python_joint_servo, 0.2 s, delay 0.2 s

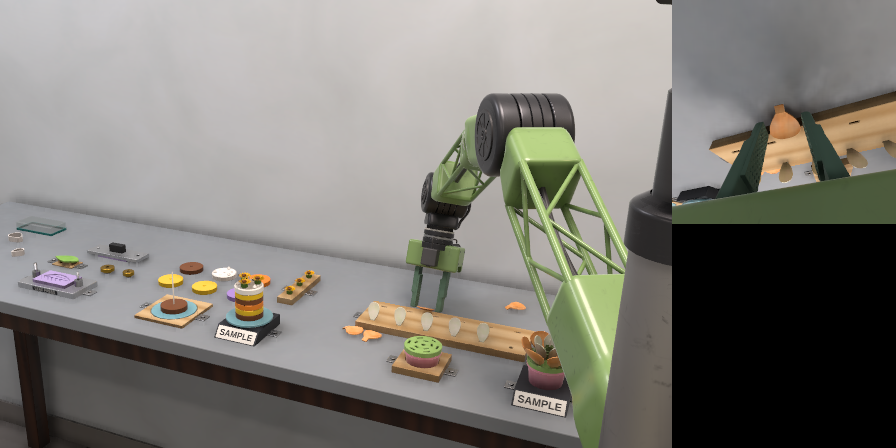R joints 3 58 66 11 72 28, 1014 -8 15, -26 19 -95, -59 -81 0, 44. Torso joints 571. Base. Camera -390 433 695, 93 -16 -32, -17 -99 2
arm.servo_j([0.053, 1.008, 1.150, 0.186, 1.261, 0.493])
arm.gripper.move(0.044)
torso.move(0.571)
base.move(0.000, 0.000, 0.000)

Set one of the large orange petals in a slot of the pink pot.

arm.servo_j([0.051, 0.996, 1.157, 0.180, 1.258, 0.490])
arm.gripper.move(0.038)
